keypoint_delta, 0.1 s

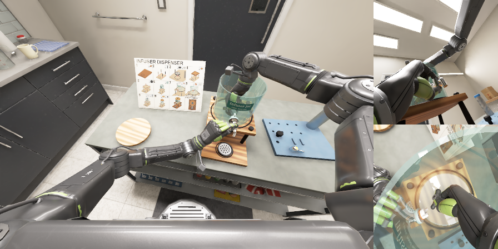R 217 428 399, 9 73 -68, -35 66 66, 0, tips 37 81 89, 20 49 123, 7 44 74, -10 40 66, -21 39 60. L 195 424 315, 94 0 33, 0 100 1, 6, tips 15 -34 124, 15 -63 125, 7 -46 62, -10 -43 56, -22 -42 51. Base. Head 0 52. Camera 599, 0 78 62, 100 0 0

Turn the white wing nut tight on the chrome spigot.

R517484496t499502498i500499499m500500499r500500500l500500500 L500500500501496500501507500t506464482i511546470m500500499r500500499l501500499 B500500500 E500500
